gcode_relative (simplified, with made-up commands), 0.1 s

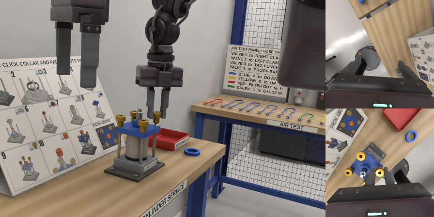R 449 -99 149, 0 0 -100, -67 -74 1, 23. L 392 273 287, 0 0 -100, 86 -50 0, 110. Base. Camera 26 678 358, 45 -87 -21, -88 -48 8

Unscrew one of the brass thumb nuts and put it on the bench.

T1 G91 G1 X0.2 Y0.2 Z5.6 A0.0 B0.0 C0.0 S0.3
